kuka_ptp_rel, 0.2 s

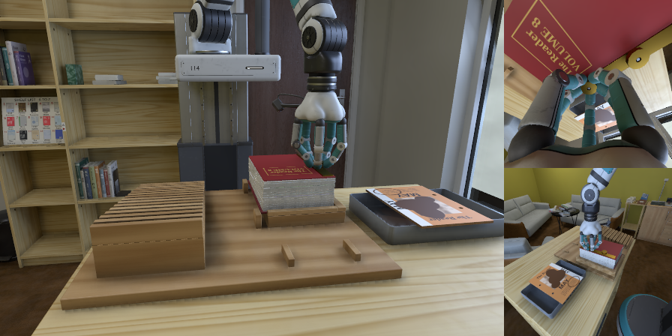R joints -25 46 101 1 33 -66, 542 229 130, -1 0 -100, -2 100 0, 20, tips 0 -17 146, 16 -8 146, 15 12 146, -7 16 146, -15 -5 145. Torso joints 866. Base. Camera 1215 17 303, -96 10 -26, 10 99 -1

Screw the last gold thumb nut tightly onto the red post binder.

PTP_REL {A1 -0.07, A2 0.15, A3 -0.25, A4 -0.25, A5 0.41, A6 4.95}
GRIP(4.7)
SET_middle({middle_x -1.1, middle_y 0.0, middle_z 0.0})
